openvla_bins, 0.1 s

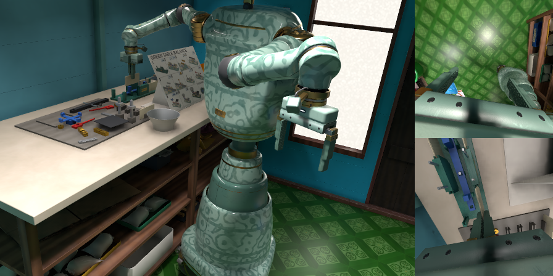R -389 -318 1881, -6 92 39, 88 23 -42, 3. L 205 36 803, -7 92 39, -63 -35 70, 110. Base. Camera 603, 7 -92 -39

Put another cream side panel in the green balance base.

127 131 131 128 128 128 0 128 128 128 128 128 128 255 128 128 128
